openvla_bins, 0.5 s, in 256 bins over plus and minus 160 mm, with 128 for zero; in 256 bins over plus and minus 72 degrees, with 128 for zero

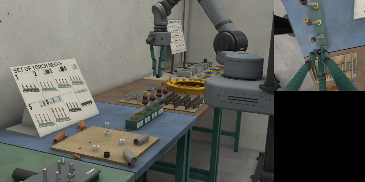R 102 -83 1722, -4 98 21, -99 -1 -11, 19. Base. Camera 475, 3 -98 -21

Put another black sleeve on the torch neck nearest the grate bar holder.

159 125 152 128 135 129 27 128 128 128
